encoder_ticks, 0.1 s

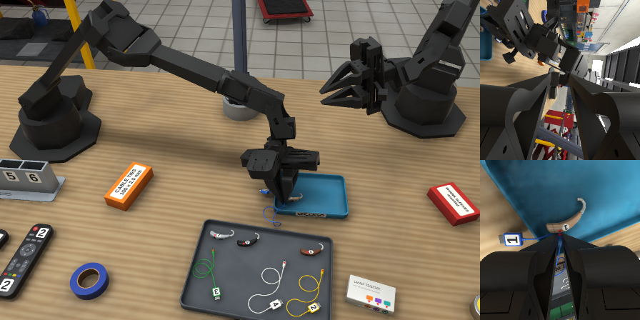R joints 68 46 60 -20 62 102, 336 57 22, 37 9 -92, 39 88 25, 4. L joints 42 -19 145 115 41 136, 243 139 209, 17 -96 -22, -1 -22 97, 22. Camera 826 -71 633, -71 6 -71, 9 100 -1
2827,2572,2730,1815,2753,3213,4,2530,1832,3699,3358,2515,3594,22

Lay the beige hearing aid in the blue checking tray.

2827,2574,2730,1813,2748,3215,0,2530,1832,3699,3357,2516,3595,22
